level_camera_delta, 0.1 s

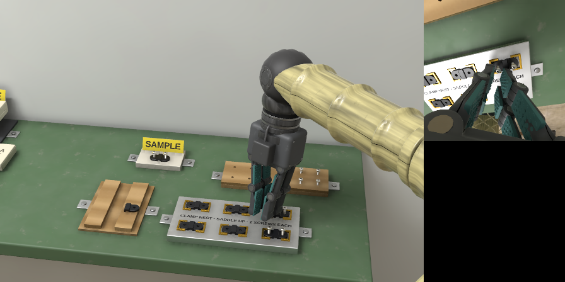R 96 686 874, -11 98 -14, 78 0 -63, 13. Camera 1533, 0 54 84, 100 0 0

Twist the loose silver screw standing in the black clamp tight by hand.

R502500499500485500500
